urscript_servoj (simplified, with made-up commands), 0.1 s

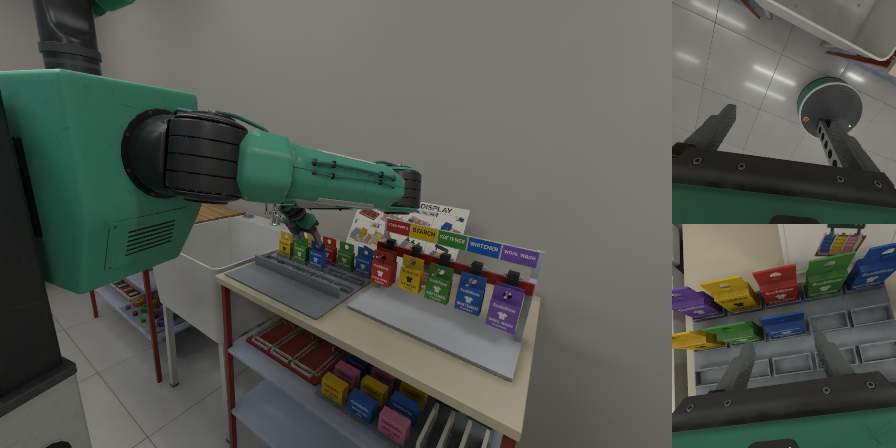R joints 79 36 -98 111 -139 82 97, 620 -145 131, 56 -13 -82, -24 -97 -1, 70. L joints 110 90 -86 117 102 -111 29, 401 502 375, 0 0 -100, 0 -100 0, 110. Torso joints 738. Base. Camera -276 -592 481, 89 35 -28, 38 -92 6
right: servoj([1.3812, 0.6278, -1.7088, 1.9387, -2.4290, 1.4265, 1.6848])
right: rq_move(92)
left: servoj([1.9223, 1.5738, -1.4980, 2.0395, 1.7736, -1.9450, 0.5047])
left: rq_move(0)
set_torso([0.738])
set_base([0.000, 0.000, 0.0000])

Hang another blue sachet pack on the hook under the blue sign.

right: servoj([1.3761, 0.6263, -1.7110, 1.9274, -2.4338, 1.4173, 1.6811])
set_base([0.000, 0.000, 0.0002])
